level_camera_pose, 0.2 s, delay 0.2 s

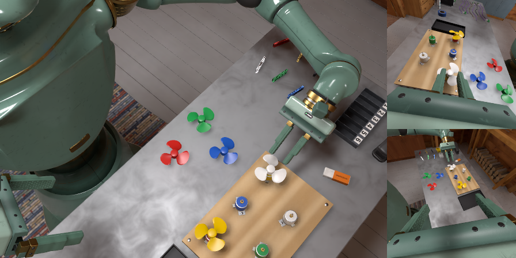R -216 627 180, 69 67 28, 55 -23 -80, 110. L 188 837 364, -54 60 -59, -73 1 68, 27. Camera 935, -1 89 45, 100 1 0
R446657295569567528555477420110 L547709341446560441427501568027

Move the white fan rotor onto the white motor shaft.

L543714337446560440426501567027
